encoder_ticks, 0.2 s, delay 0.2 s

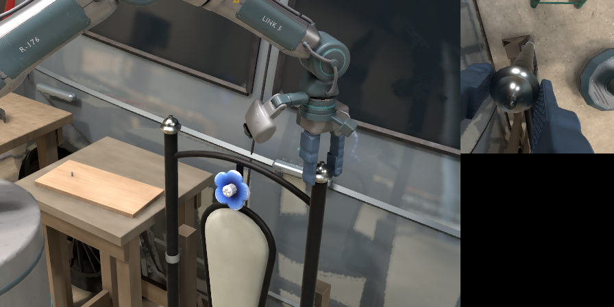R joints 63 51 72 -1 58 -102, 334 -604 995, -1 0 -100, -64 77 1, 46. Torso joints 261. Base. Camera -802 -616 1623, 88 14 -46, 17 -99 3
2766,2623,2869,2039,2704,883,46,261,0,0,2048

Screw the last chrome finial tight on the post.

2747,2633,2850,2044,2715,1506,36,261,0,0,2048
